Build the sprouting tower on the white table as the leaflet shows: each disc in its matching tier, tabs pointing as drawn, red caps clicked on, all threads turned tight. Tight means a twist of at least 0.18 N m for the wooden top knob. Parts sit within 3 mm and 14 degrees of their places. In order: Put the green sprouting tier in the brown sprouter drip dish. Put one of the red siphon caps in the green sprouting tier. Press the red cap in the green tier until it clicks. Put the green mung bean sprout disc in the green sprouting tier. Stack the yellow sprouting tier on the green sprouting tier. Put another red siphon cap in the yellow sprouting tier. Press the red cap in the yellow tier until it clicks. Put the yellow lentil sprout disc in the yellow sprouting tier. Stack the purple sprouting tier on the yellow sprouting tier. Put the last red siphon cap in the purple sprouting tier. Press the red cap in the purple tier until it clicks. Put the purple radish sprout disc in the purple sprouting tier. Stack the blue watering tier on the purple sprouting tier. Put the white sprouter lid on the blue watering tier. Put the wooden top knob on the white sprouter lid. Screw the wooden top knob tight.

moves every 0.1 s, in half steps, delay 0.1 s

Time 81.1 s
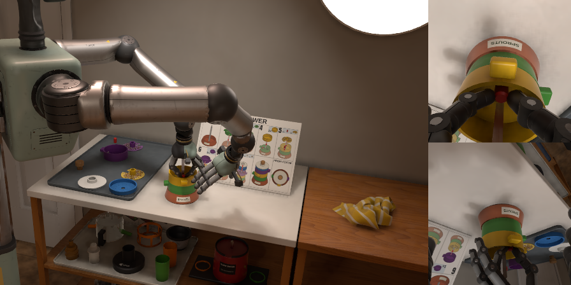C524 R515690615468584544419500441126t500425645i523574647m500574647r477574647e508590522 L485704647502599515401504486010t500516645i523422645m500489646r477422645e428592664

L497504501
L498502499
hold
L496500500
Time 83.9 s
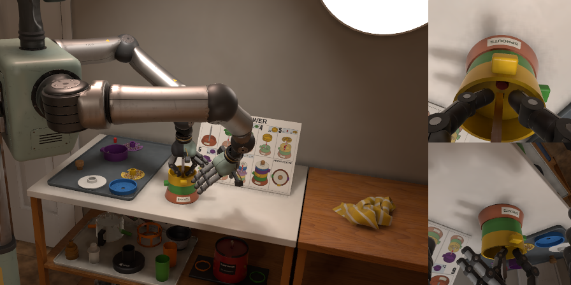C524 R514690615468584544419500441126t500425645i523574647m500574647r477574647e508590522 L485702647502599515401504486011t500517645i523397629m500488647r477397629e427591664

L498502499t500494500m500506500
L498502499t500495500m500505500
L497502501t500494500m500504500
L497502501t500494500
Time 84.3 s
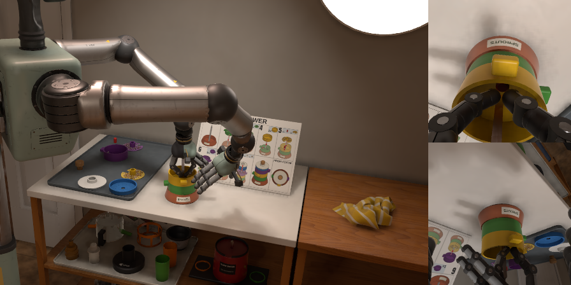C524 R515690615468584544419500441126t500425645i523574647m500574647r477574647e508590522 L485703647502599515401504486000t500511645i523397629m500494647r477397629e427591664

L497504501t500497499m500504498
L497504498t500491496i500502502m500515493r500503503
L497506498t500496498i500506505m500507497r500506505
L496508500t500493497i500506505m500512495r500506505
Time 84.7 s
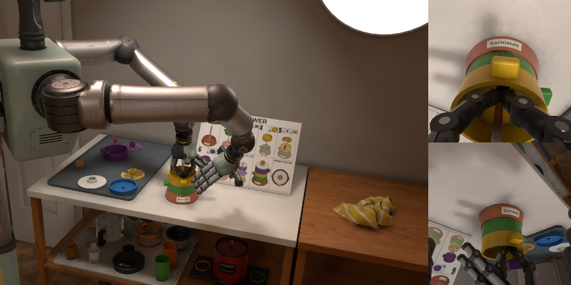C524 R514690615468584544419500441126t500425645i523574647m500574647r477574647e508590522 L485704647502599515401504486000t500509645i523398630m500495647r477398630e427592664

L496510500t500486493i500506505m500523488r500505504
L496514500t500479488i500506505m500533479r500506505
Li500506505r500506505
Li500506504r500507505
